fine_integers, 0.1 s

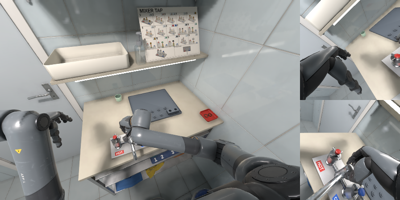R 475 11 134, -1 1 -100, 84 54 0, 26, tips 15 24 123, 25 66 125, 6 68 125, -13 42 57. L 468 267 272, 0 0 -100, -100 0 0, 96, tips 17 13 122, 29 -106 123, 6 -107 125, -18 -107 121. Base. Camera 130 -21 681, 71 -19 -68, -26 -96 0
47520,1113,13420,-15025,-27492,-78,2617,1548,2406,12306,2520,6555,12457,560,6791,12455,-1348,4210,5698,46769,26739,27207,22188,-22189,13,9600,1687,1265,12195,2906,-10600,12348,560,-10692,12459,-1799,-10702,12099,0,0,0

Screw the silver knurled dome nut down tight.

47704,973,13507,-19896,-24215,-99,1176,2199,6540,10427,2321,4367,11578,560,4564,11369,-1325,4134,5746,46768,26673,27183,22194,-22194,9,9600,1687,1265,12195,2906,-10600,12348,560,-10692,12459,-1799,-10702,12099,-4,0,0
